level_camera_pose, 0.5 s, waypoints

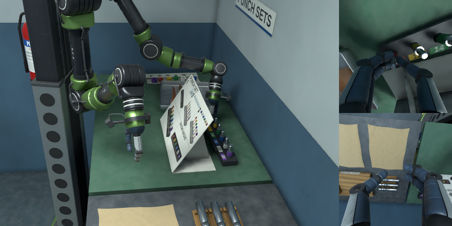R -78 660 841, 0 100 0, -29 0 96, 34, tips 0 -26 146, 12 25 147, -12 25 147. L 256 909 1473, 3 100 3, -28 3 -96, 4, tips 0 10 145, 12 -12 146, -12 -9 146. Base. Camera 1798, 2 52 85, 100 -4 0
R480665460500600500471500596034t500500500i500500500m500500500 L564727618503600503472503404004t500500500i500500500m500500500 B500500500

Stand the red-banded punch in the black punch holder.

L564728618503600503472503404000t500489495i500515493m500507497
